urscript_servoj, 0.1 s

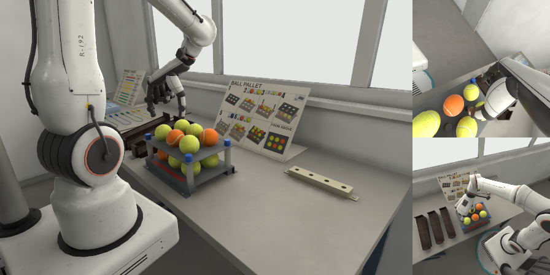R joints -11 2 113 11 90 -140, 426 204 214, 1 0 -100, -36 93 0, 63, tips 22 9 177, 22 124 178, 9 62 104, -14 57 92, -31 57 81. Torso joints 474. Base. Camera -85 -450 436, 69 63 -37, 66 -75 -4
servoj([-0.1953, 0.0381, 1.9748, 0.1988, 1.5679, -2.4459])
rq_move(137)
set_thumb([0.022, 0.009, 0.177])
set_index([0.022, 0.124, 0.178])
set_middle([0.009, 0.062, 0.104])
set_ring([-0.014, 0.057, 0.092])
set_little([-0.031, 0.057, 0.081])
set_torso([0.474])
set_base([0.000, 0.000, 0.0000])

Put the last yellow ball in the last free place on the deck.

servoj([-0.1420, 0.0460, 1.8786, 0.1126, 1.7059, -2.4827])
rq_move(130)
set_thumb([0.022, 0.005, 0.177])
set_index([0.022, 0.127, 0.178])
set_ring([-0.014, 0.057, 0.093])
set_little([-0.030, 0.057, 0.082])
set_base([0.000, 0.000, 0.0003])
